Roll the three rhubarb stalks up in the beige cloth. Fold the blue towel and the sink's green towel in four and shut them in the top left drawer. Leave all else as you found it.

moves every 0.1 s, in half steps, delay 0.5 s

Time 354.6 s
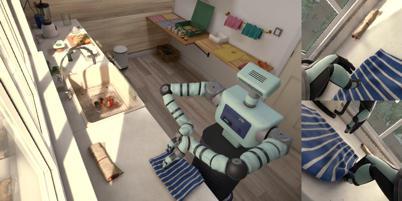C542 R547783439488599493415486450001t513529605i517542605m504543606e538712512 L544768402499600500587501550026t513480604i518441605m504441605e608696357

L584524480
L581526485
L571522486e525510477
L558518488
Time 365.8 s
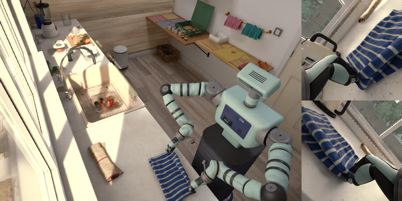C542 R547783439488599493415486450001t513529605i517542605m504543606e538712512 L572779373497600498590503544000t513470605i517459605m507459606e632696334

L502498501t500513500i501480501m498482500
Lt500516500i501480500m499483500
Li500484499m499485499
Lt500507500i500493499m499492499
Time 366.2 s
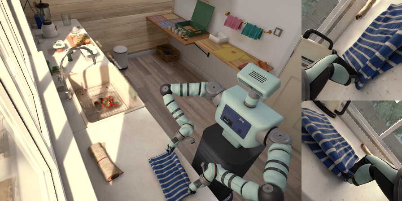C542 R547783439487599493415486450001t513529605i517542605m504543606e538712512 L572784374499600499590501544000t513470605i517459605m506459606e631698334

Lt500502500
hold
hold
hold
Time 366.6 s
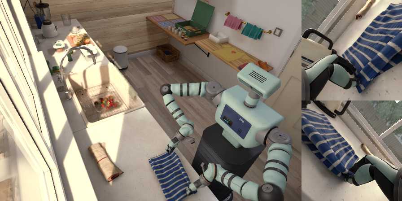C542 R547783439487599493415486450001t513529605i517542605m504543606e538712512 L572784374499600499590501544030t513483605i518439605m504441605e631698334

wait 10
L502502501
L502506501
L502506501
L502506501
hold
L503504499
